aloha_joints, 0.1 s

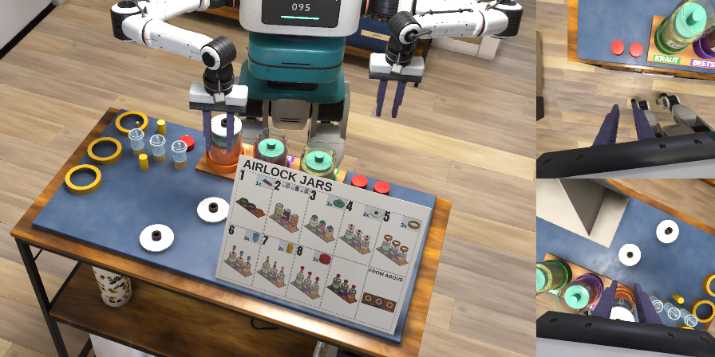R joints 100 38 -86 92 -85 98 -123, 507 -186 172, 8 0 -100, -4 -100 0, 38. L joints 107 63 -89 130 106 -97 66, 330 239 157, 0 0 -100, -5 -100 0, 29. Torso joints 377. Base. Camera 1689 -67 1318, -69 0 -73, -4 100 4
[1.864, 1.097, -1.551, 2.272, 1.852, -1.698, 1.146, 0.23, 1.753, 0.662, -1.500, 1.608, -1.487, 1.703, -2.147, 0.30, 0.377, 0.000, 0.000, 0.000]

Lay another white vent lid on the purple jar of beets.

[1.863, 1.097, -1.550, 2.271, 1.852, -1.698, 1.145, 0.23, 1.689, 0.627, -1.533, 1.508, -1.587, 1.607, -2.221, 0.30, 0.377, 0.000, 0.000, 0.000]
